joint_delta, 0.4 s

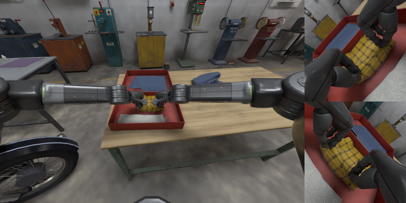R joints 115 29 -116 99 55 -41 69, 602 -47 847, 14 7 -99, 91 39 16, 0, tips 15 42 124, 22 51 126, 7 52 126, -13 48 122, -28 48 110. L joints 115 31 -116 101 54 -43 71, 600 65 847, 14 -7 -99, -92 36 -16, 0, tips 15 -39 125, 21 -52 126, 5 -52 126, -13 -47 121, -28 -49 109. Torso joints 183. Base. Camera 166 -1 1272, 74 -1 -67, -1 -100 0

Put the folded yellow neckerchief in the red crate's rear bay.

R493516507544450477540500t506541474i495473486m498487493r500500500l500500500 L491516506543452477538500t506455473i497527487m500512493l500499500
